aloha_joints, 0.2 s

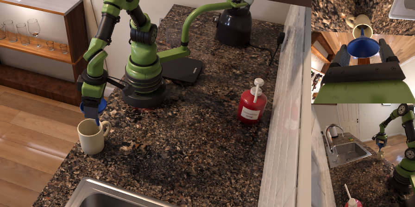R joints 48 28 103 -23 54 64, 199 -249 199, -5 -10 -99, 86 -50 0, 76. Camera 935 -418 884, -66 33 -68, 43 90 3
[0.837, 0.496, 1.800, -0.400, 0.949, 1.111, 0.80]

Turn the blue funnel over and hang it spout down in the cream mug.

[0.852, 0.502, 1.809, -0.517, 0.914, 1.196, 0.78]
